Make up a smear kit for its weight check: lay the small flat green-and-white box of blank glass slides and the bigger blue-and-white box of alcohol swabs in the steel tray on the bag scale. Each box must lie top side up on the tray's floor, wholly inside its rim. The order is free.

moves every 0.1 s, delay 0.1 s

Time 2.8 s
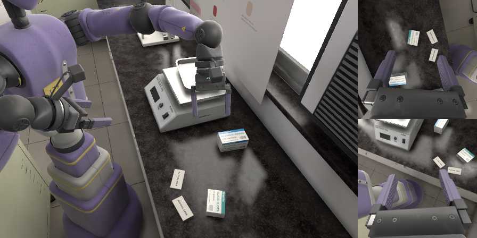C545 R453605357551559562573507433068e391616313 L520611361507586449401512507068e475577424

L497500502500500500500
hold
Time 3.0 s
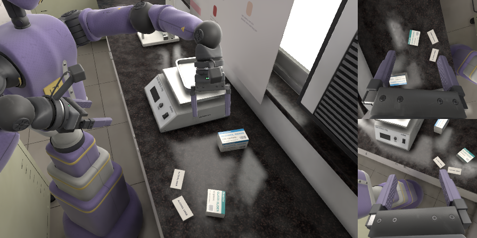C545 R453605357551559562573507433068e391616313 L520611361508586449401513507068e475577424

hold
R499502501 L497502503
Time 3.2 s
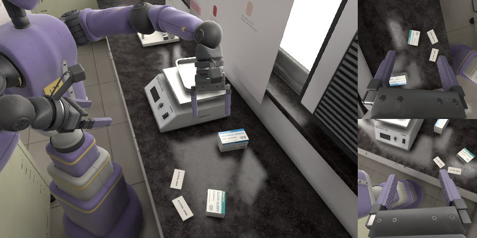C545 R453605357551559562573507433068e391616313 L520611361507586449401513508068e475577424

R499505501e503507500 L497506503e500508496
R499509501e503510499 L498510502e501514496
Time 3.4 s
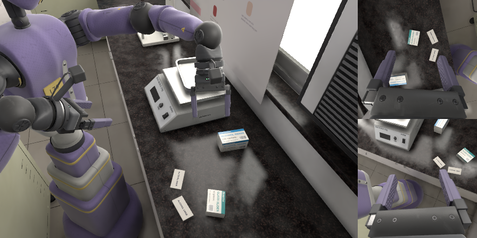C545 R453606357551559562573507433068e391616313 L520612361507586449401513508068e475577424

R500513501e502513499 L498513502e502518497
R500517501e501516499 L498517502e503521499
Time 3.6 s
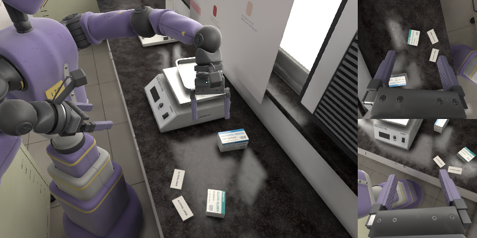C545 R453609357551559562573507432068e391618312 L520615361507586449401513508068e475580424

R499520502e500519499 L497521502e503523499
R499523502e499520499 L497524503e504524500
